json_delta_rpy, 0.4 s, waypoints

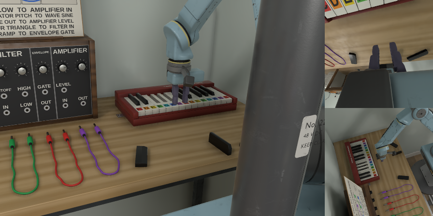R 546 -57 94, 0 1 -100, 3 -100 -1, 23. Camera -220 361 415, 84 -41 -37, -42 -91 4

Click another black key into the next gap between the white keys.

{"arm": {"position": {"x": -149.4, "y": -47.7, "z": -16.6}, "rotation": {"roll": -0.3, "pitch": 0.4, "yaw": 2.1}}}
